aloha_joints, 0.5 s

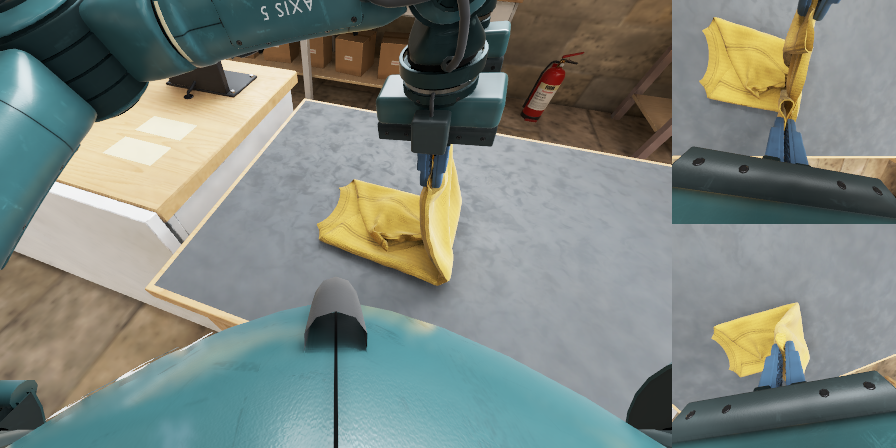R joints 125 24 -124 82 -58 90 69, 495 -175 1046, -10 -16 -98, -39 -90 18, 6. L joints 99 2 -79 94 -85 88 72, 368 -122 1046, 7 -23 -97, -38 -91 18, 4. Torso joints 361. Base. Head 0 52. Camera 104 0 1282, 62 0 -79, 0 -100 0
[1.730, 0.033, -1.375, 1.645, -1.479, 1.533, 1.253, 0.03, 2.183, 0.420, -2.157, 1.430, -1.014, 1.570, 1.199, 0.06, 0.361, 0.000, 0.000, 0.000, 0.000, 0.906]

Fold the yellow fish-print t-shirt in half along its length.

[1.648, 0.179, -1.367, 1.745, -1.500, 1.462, 1.206, 0.00, 2.115, 0.273, -2.165, 1.313, -1.019, 1.602, 1.230, 0.05, 0.361, 0.000, 0.000, 0.000, 0.000, 0.905]
